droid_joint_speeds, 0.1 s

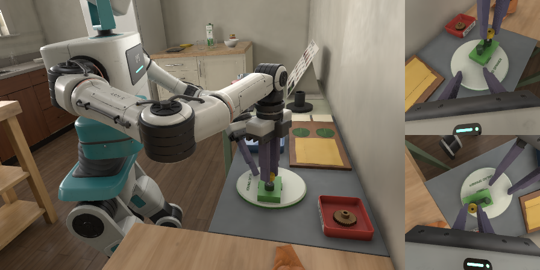R joints 78 43 -78 94 -98 94 -84, 494 -229 86, 0 -1 -100, 74 68 -1, 26. L joints 46 13 -61 91 -132 61 -3, 508 -112 31, 30 -61 -74, -90 -44 0, 64. Torso joints 328. Base. Camera 354 -838 497, -4 91 -42, 99 0 -10

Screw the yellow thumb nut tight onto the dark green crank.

[0.02, -0.01, -0.01, 0.01, -0.01, 0.02, 0.00, 1.00, 0.00, 0.00, 0.00, 0.00, 0.00, 0.00, 0.00, 0.50, 0.000, 0.000, 0.000, 0.00]
